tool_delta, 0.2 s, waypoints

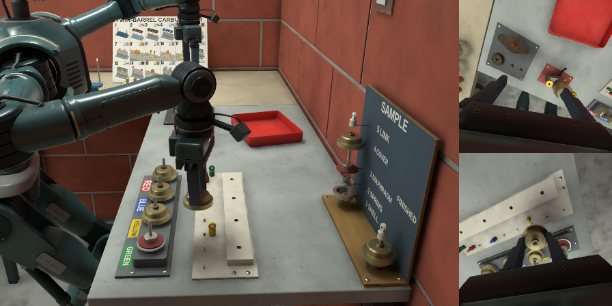R -58 395 703, 1 100 2, -14 2 -99, 41. L -119 299 1333, 0 100 0, 30 0 -96, 110. Base. Camera 504, 0 41 91, 100 0 0

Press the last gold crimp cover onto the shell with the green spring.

R474540499499501500491 L500500500500500500500 B500500500
